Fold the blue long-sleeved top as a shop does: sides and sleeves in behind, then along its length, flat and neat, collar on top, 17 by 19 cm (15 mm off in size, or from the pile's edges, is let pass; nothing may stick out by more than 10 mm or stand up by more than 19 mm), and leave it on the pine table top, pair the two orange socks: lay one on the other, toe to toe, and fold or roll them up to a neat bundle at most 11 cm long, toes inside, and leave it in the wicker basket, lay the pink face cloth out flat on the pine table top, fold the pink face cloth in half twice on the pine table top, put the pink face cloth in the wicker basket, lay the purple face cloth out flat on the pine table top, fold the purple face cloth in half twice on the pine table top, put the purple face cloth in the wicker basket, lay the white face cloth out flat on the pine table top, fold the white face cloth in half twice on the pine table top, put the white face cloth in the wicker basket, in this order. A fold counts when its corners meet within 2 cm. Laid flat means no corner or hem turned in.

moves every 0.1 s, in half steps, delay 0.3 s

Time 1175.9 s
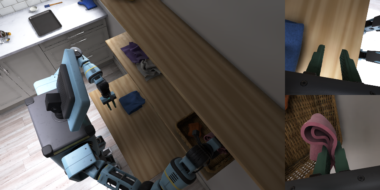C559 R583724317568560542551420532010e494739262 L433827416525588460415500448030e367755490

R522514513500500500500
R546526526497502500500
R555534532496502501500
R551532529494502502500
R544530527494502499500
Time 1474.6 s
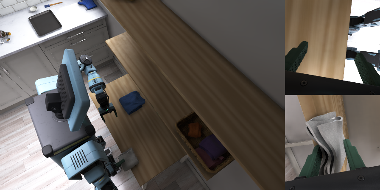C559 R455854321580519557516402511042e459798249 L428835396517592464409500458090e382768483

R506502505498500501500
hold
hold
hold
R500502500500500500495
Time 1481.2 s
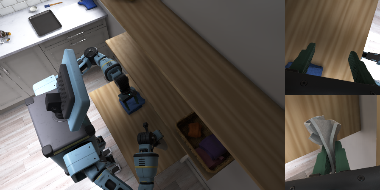C559 R517780340540588525575453546011e487748251 L475776394530588462421501439064e407738472

R520410470502504496500 L508450494500494500500
R522412466502504496500 L510450493500494500500
R523416464502504496500 L509450491500494500500e505464484
R526422461504502495500 L511446492500492500500
R531426460504502492500 L510442490500492500500
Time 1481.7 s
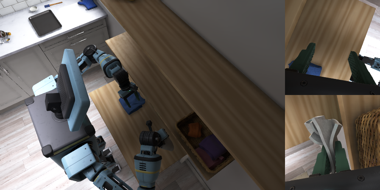C559 R522755332543587525575450543011e486740249 L477761392532587464425500434064e409729469

R540428456506502488500 L513438488499492498500
R550426453508502484500 L515432487499492498500
R562432452510502483500 L517430485499490498500
R571438455509502481500 L518430484499490498500e508454467
R573454461509500481500 L519434481499492498500
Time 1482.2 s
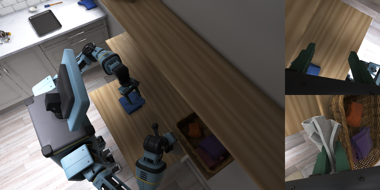C559 R531734320550582528572443540011e484736247 L480745389535587466430500429064e411720464

R575466467510500480500 L520438480499492498500
R581478475511498482500 L522442479500490500500
R588486488511496482500e500502500 L522448479502490499500
R588492502510494483500 L522456479500492497500
R582494514508494484500 L520464483500492500500
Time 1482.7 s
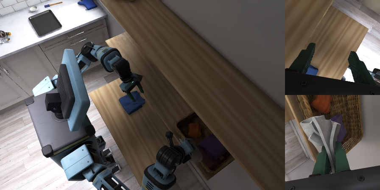C559 R550721309562571535562429534011e483735246 L485726384539587468436500423064e414709454

R576502526 L517472485500494500500
R571506533 L514480485500496500500
R565510534 L512484486499496498500
R561514532 L512486489499496498500
R554514533 L510490490500496500500
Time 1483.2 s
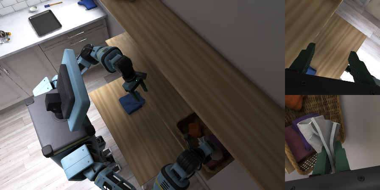C559 R573720312567562542553421532011e488735252 L491716379541587471442500419064e417702443

R546516529 L509492491
R540518525 L507496492502498499500
R536520523 L506496495
R531520522500500500500 L506498495500498500500
R526520518 L505498496
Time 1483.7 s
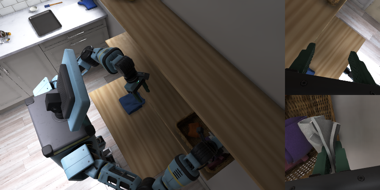C559 R588724320567562542553421532011e495734266 L493713376541587472444500417064e419700438

R514512509 L503500498
R504504502
hold
hold
hold
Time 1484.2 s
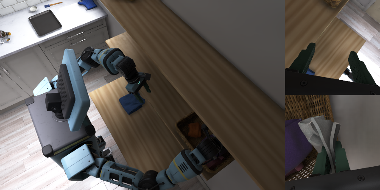C559 R594728325567562541553422532011e498734273 L495713375542587473445500416064e419700435

R501500502500500497500
hold
R509506506500504500500
R521518512498510504500
R525526517498514507500
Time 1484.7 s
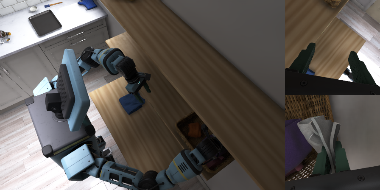C559 R594728325567562541553421532011e498734273 L495713375542587473445500416064e419700435

R523528515496514508500 L501500502
R517526510496512508500
R512528506498508507500
R508528504498506507500
R504528502496506508500
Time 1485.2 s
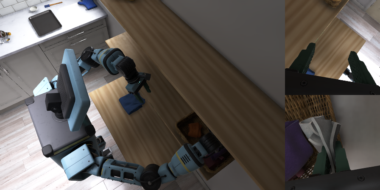C559 R600734328567567533560426529011e500733280 L495713375542587473445500416064e419700435

R499520498498504507500
R492514496499500506500
R486510491e494504475
R479510488501498502500e491508464
R477510485500498500500
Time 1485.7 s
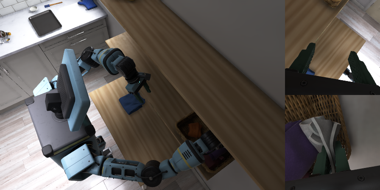C559 R601741328564572528565430529011e501734285 L495713375542587473445500416064e419700435

R477508485502496499500
R475512486
R474510484502496499500
R482508489
R494502495501498502500
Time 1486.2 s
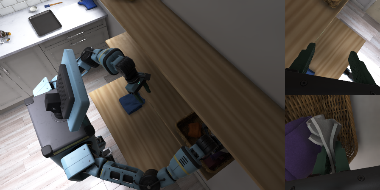C559 R595743325564571530564430530011e499737276 L495713375542587473445500416064e419700435

R498500501
hold
hold
hold
R494502492502498499500
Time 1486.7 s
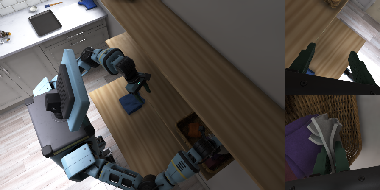C559 R592744323563571532563429531011e497739270 L495713375542587473445500416064e419700435

R487502485502496496500
R486502481502496496500
R484502482503496498500
R485506483503496498500
R487506485502498496500
